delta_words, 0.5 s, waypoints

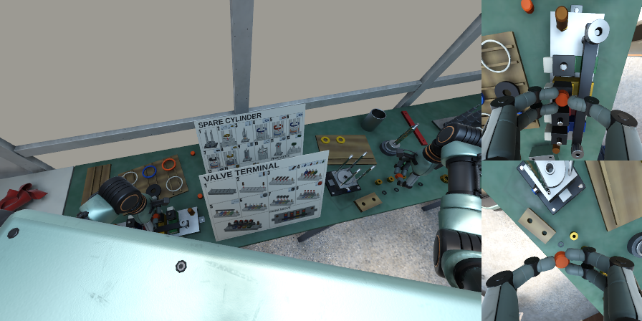R 580 647 310, 0 100 0, 38 0 92, 12, tips 0 -17 130, 12 13 131, -12 12 131. L -298 692 176, 0 100 3, 22 2 -98, 12, tips 0 17 130, 12 -13 132, -12 -12 131. Base. Camera 788, 0 86 51, 100 0 0

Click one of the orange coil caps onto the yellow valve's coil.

R down 1 close 12t500505498i500494497m500497498 L up 21 away 18 tipaway 0 open 14t500505499i500494499m500493499 B500500500
